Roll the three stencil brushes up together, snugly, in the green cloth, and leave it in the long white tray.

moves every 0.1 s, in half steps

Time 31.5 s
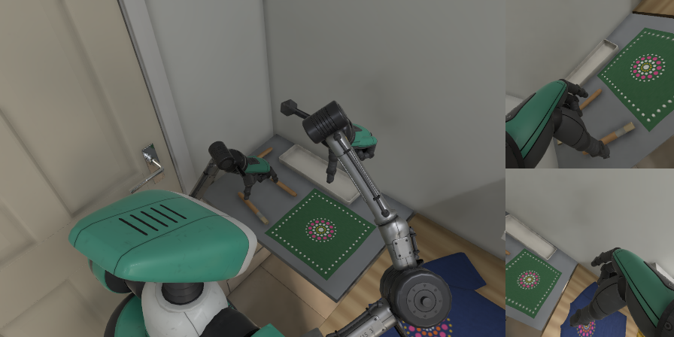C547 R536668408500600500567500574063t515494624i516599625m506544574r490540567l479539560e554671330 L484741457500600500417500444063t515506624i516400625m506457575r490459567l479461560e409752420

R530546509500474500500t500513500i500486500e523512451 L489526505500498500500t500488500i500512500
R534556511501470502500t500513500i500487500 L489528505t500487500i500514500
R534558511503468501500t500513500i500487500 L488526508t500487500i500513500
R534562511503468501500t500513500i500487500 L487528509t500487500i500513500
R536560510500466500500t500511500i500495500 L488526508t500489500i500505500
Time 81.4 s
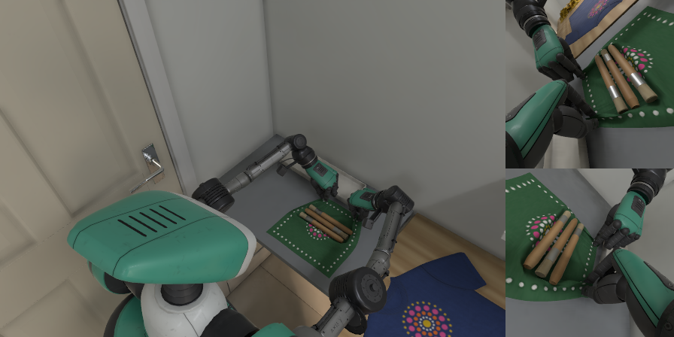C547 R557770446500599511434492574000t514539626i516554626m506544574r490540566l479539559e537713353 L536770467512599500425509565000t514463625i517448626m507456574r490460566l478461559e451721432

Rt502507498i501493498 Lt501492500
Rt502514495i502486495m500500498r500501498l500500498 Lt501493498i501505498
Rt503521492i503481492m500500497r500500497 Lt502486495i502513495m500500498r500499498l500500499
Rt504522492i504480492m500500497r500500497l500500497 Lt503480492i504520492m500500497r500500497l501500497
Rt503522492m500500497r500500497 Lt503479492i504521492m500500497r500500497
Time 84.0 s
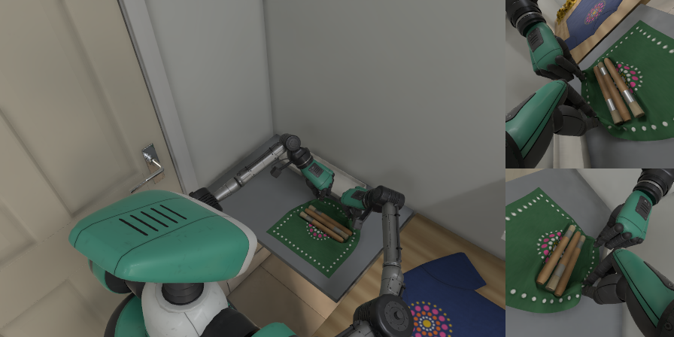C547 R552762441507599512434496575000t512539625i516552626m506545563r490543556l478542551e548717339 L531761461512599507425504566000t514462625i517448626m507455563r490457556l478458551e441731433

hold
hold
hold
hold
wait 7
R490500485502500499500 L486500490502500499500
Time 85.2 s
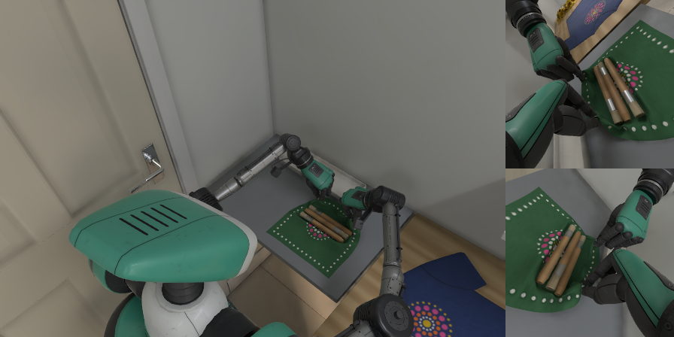C547 R552762441507599512433496575000t512539625i516552626m506545563r490543556l478542551e548717339 L531761461512599507425504566000t514462625i517448626m507455563r490457556l478458551e441731433

R481500472 L473500482
R477504470501500497500 L470504477501500497500
R475504473501500497500 L473504477501500497500
R475508473502500499500 L474508476502500499500
R477506477503500498500 L476508478502500499500
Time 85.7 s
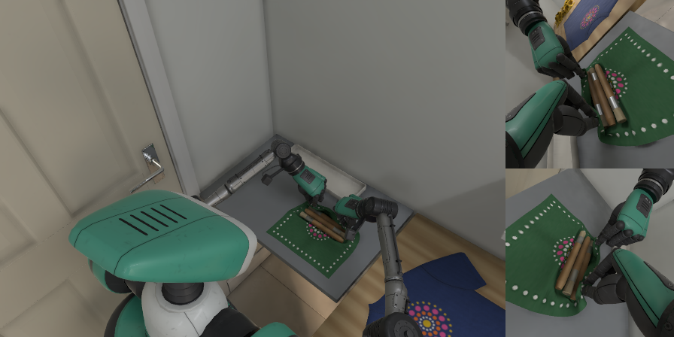C547 R546763434509599514434496575000t512539625i516552626m506545563r490543556l478542551e552721329 L524762456513599509424504565000t514462625i517448626m507455563r490457556l478458551e432739431

R477506477 L477506477502502499500
R478506478 L480506477502502499500
R487504487 L488504486502500499500
hold
hold
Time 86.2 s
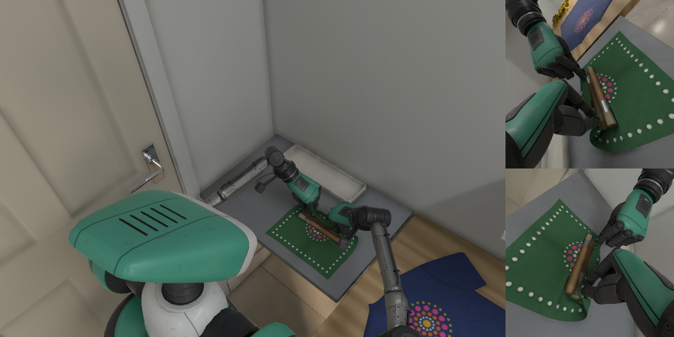C547 R542764430510598515434496575000t512539625i516552626m506545563r490543556l478542551e553722324 L520764451515598510425504566000t514462625i517448626m507455563r490457556l478458551e427742430

hold
hold
hold
hold
R500500500502500499500
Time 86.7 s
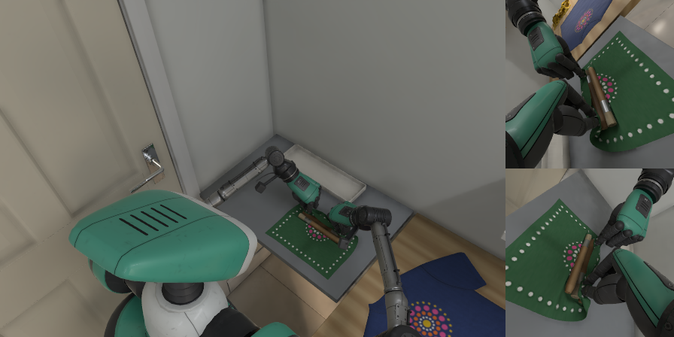C547 R542764430510598514433496575000t512539625i516552626m506545563r490543556l478542551e553722324 L520764451515598510425504566000t514462625i517448626m507455563r490457556l478458551e427742430

hold
hold
hold
R503500493t504518493i503484494m500500501r500500501l500500501 L494500502t502481493i503517493m500500501r500501501l500500501
R507500488t503503498i500499499m500499505r500499502l501498502 L489502505t502496497i501502498m500501505r500502503l501501503
R509502484t502486499i498516500m500498508r500498506l501499505 L485502510t501513499i498482501m500499507r500501505l501502507
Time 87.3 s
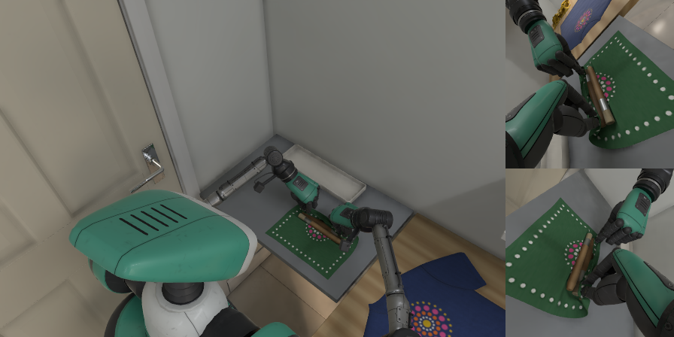C547 R543764429510598515433495575000t513537625i517551626m506544566r490542557l478541552e553723322 L519764452515598510425504566000t515462625i518448626m507456566r490458558l479459553e426742430

R510502483t502481499i497523500m500500506r500498509l500498504e507494486 L485502510t500519499i497478500m500501509r500502505l500502504
R512502485t501481499i498524499m500500506l500499503 L487502509t500520500i498478500m499501507
R506500487t500490500i499512499m500500502l500500502 L488502503t500511500i499490499r500500502l500500502
R496502483498500504500m500500502r500500502l500500502 L485500496497500502500t500503500r500500502l500500503
R487500480494500506500m500500502 L479500487494500506500r500500502l501500502
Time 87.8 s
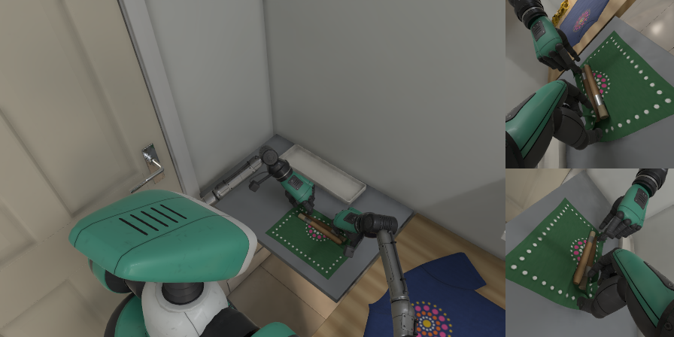C547 R544765424509599514434495575025t515519624i515575625m506544573r490540566l478540557e555722318 L515765453514599509425504566025t515481624i515425625m506457574r490459563l478461558e423743430

R482500476493500507500l500500502 L476498482493500507500r500500502l501500502
R482498476493500507500 L475498481493500507500r500500502
R481496475491500508500 L474498479491500508500
R477494472489500509500l501499501 L473496477489500509500
R472490468486500514500 L469490472486500514500r500501501
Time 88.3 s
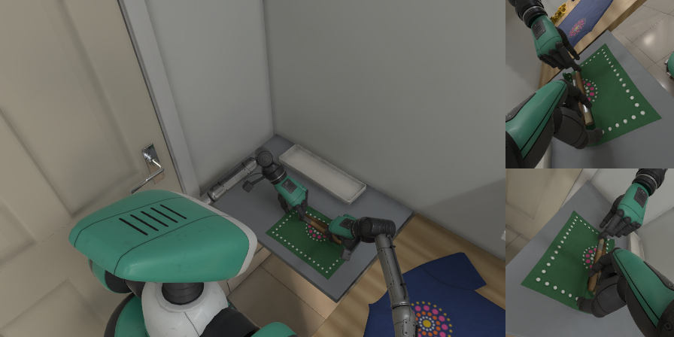C547 R538764417501600506434496575025t515519625i515575625m506544574r490540566l479540559e555722315 L507764447506600501424504565024t515481624i515425625m506457574r490459565l479461560e419744430

R467486465481500518500 L465484466482500519500
R457490457481500518500 L457490457482500519500
R452498453483500514500 L452498450487500516500
R455506458 L459506457492500510500
R467510469495500503500e504500478 L470508470496500505500
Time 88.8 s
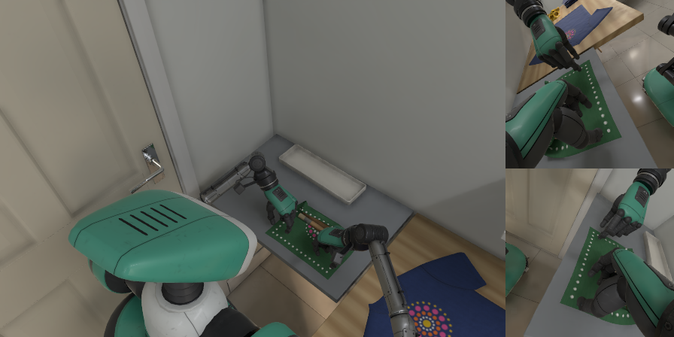C547 R527763405490599493434499575025t515519625i515575625m506544574r490540566l479539559e556723310 L496763435493599489424502565024t515481624i515425625m506457574r490460566l479461560e414746428

R484508484 L484506484
L495504496
hold
L500500500
R499496503 L503496501
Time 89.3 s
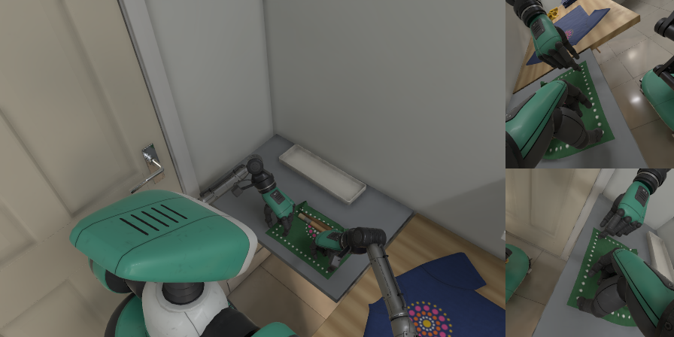C547 R526764404489599492434499575025t515519625i515575625m506544574r490540566l479539559e556723309 L495764434492599489424501565024t515481624i515425625m506457574r490460566l479461560e412747427

R507486514502498499500 L516486509502500499500
R518476531502498496500 L532476519503500498500
R535464552506500494500 L551464533504500495500
R545458566507502493500 L566458545507500493500
R554468577507500493500 L576468553509500492500
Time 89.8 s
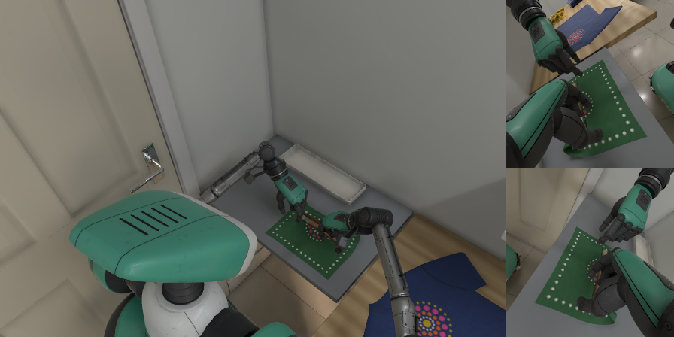C547 R534756417493600496434499575025t515519625i515575625m506544574r490540566l479539559e556720318 L507756442496600493424502565024t515481624i515425625m506457574r490460566l479461560e423742431

R559484581509500492500 L581484559509500492500
R563494583511500491500 L581494564511500491500
R563500580509500489500e475472574 L579500565511500491500
R555518567508500490500 L566518555509500492500
R543536550507500493500 L548536540507500493500
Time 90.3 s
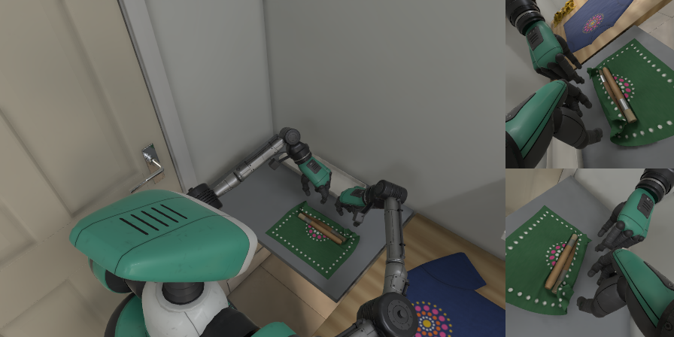C547 R549758437500600502433498575025t515519625i515575625m506544574r490540566l479539559e549714338 L527757458502600499425502566024t515481624i515425625m506457574r490460566l479461560e441729434

R523546528 L527546523
R509542511 L511544509
R503526501 L501528502
hold
hold
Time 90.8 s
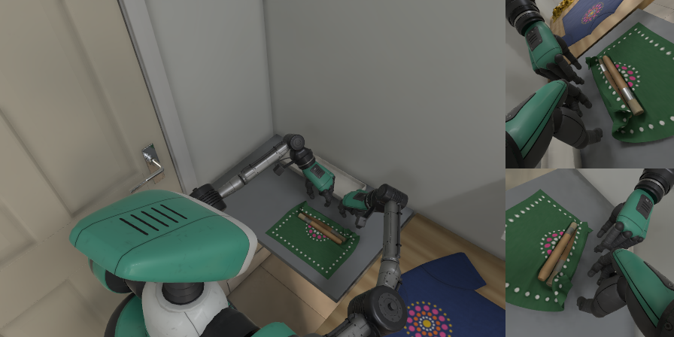C547 R552765440501600504433498575025t515519625i515575625m506544574r490540566l479539559e545716343 L530765460504600501425502566024t515481624i515425625m506457574r490460566l479461560e444728433

hold
R494502499500508500500t500503500i500497500 L499500496500492500500t500497500i500503500
R491502497498516501500t500506500i500492500 L497500492498484501500t500495500i500508500
R487500494499522503500i500495500 L494500487497478499500t500495500i500505500
R484500494501524504500t500505500i500495500 L492498484497476499500t500496500i500505500
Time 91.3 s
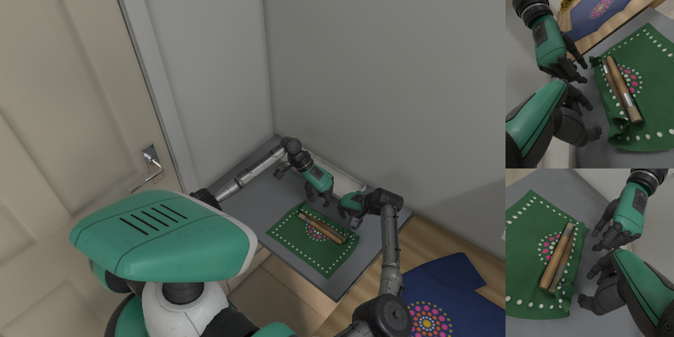C547 R549765439500600503443497582017t515524625i515569625m506544574r490540566l479539559e547718339 L529765458504600500417503556017t515476624i515430625m506457574r490460566l479461560e441732432

R486502493499522503500t500505500i500495500 L492500484497478502500t500496500i500505500
R486500493499516503500t500502500i500497500 L493500486497484502500t500496500
R483500490498510504500t500508498i501492498m500500498r500500498l500500499 L490500485498490501500t500495499i500505499r500500499
R484500484t500502499i500498499m499500500r500500499l500500501e509498482 L487500484498496501500t500499500i500501500r500499500
R484498484498500501500t501507499i501494499m500500499r500500498l500500499 L484498484498500501500t500499500
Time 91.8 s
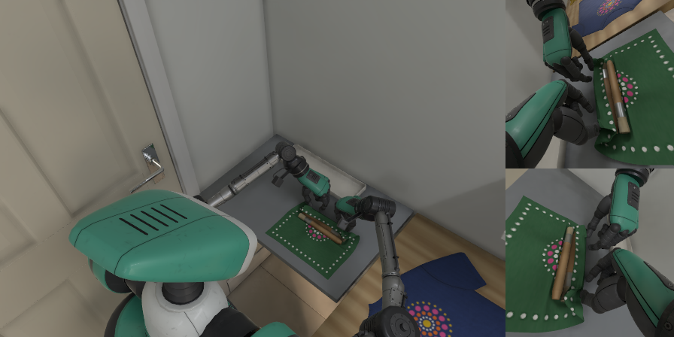C547 R545765436498600502453497588007t515531623i515563624m506543573r490540565l479539559e550720333 L526765454502600498411503546010t515471624i515435625m506457574r490460566l479461560e435737431

R484498484t500499501i500502501m500500501r500500501l500500501 L483498482
R482500483498500501500t500504499i500497499m500500499r500501499l500500499 L483500482497500502500
R483496482498500501500t499496501i499503501m500500501r500500501l500500501 L482498483
R481496482 L482496483
R481498482498500501500t500496501 L482496481
